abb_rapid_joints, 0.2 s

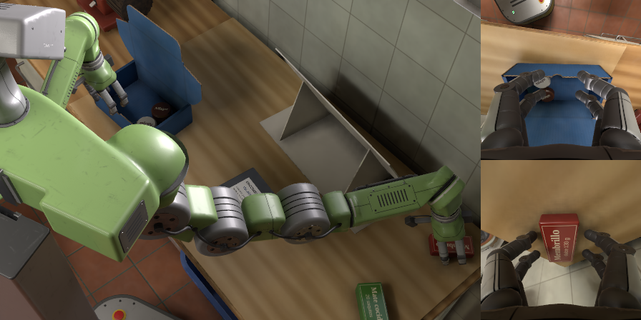R joints 50 39 26 29 20 -88 -46, 487 -724 32, 13 -32 -94, 93 38 0, 73, tips 18 -44 147, 18 45 146, -18 45 147, -18 -45 146. L joints 2 -37 92 67 70 -156 -43, 443 198 134, 10 -4 -99, 33 94 -1, 50, tips 19 33 147, 18 -33 147, -18 -34 147, -18 34 146. Torso joints 751. Base. Camera -320 -564 1298, 52 26 -82, 44 -90 0
T_ROB_R: MoveAbsJ [50.1,39.1,25.6,28.6,19.6,-88.0,-45.7], vmax, fine, tool0;
T_ROB_R: g_MoveTo 72.8;
T_ROB_R: Set_thumb [18.2,-44.2,146.9];
T_ROB_R: Set_index [18.4,44.6,146.4];
T_ROB_R: Set_middle [-18.4,44.6,146.6];
T_ROB_R: Set_ring [-18.4,-44.7,146.5];
T_ROB_L: MoveAbsJ [2.1,-37.0,91.5,67.1,70.0,-156.1,-42.9], vmax, fine, tool0;
T_ROB_L: g_MoveTo 49.8;
T_ROB_L: Set_thumb [18.7,32.9,146.6];
T_ROB_L: Set_index [18.4,-32.9,146.7];
T_ROB_L: Set_middle [-18.4,-33.6,146.5];
T_ROB_L: Set_ring [-18.4,33.8,146.3];
Set_torso [751.2];
Set_base [0.0,0.0,0.0];

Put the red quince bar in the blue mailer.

T_ROB_R: MoveAbsJ [50.1,38.9,25.9,28.7,19.7,-88.4,-45.6], vmax, fine, tool0;
T_ROB_R: g_MoveTo 73.2;
T_ROB_R: Set_thumb [18.2,-43.8,146.9];
T_ROB_R: Set_index [18.4,44.7,146.4];
T_ROB_R: Set_middle [-18.4,44.4,146.6];
T_ROB_R: Set_ring [-18.4,-45.0,146.7];
T_ROB_L: g_MoveTo 50.0;
T_ROB_L: Set_thumb [18.7,33.0,146.6];
T_ROB_L: Set_index [18.4,-33.1,146.7];
T_ROB_L: Set_middle [-18.4,-34.1,146.4];
T_ROB_L: Set_ring [-18.4,34.2,146.2];
Set_base [-0.1,0.0,0.0];
